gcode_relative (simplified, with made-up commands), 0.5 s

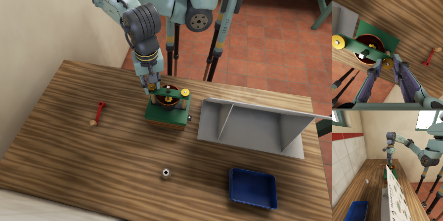R 580 -120 208, 0 0 -100, 41 -91 0, 28. Base. Camera 932 11 725, -45 -11 -89, -19 98 -2

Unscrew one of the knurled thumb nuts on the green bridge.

G91 G1 X0.0 Y0.0 Z0.0 A0.0 B0.0 C0.1 S42.7
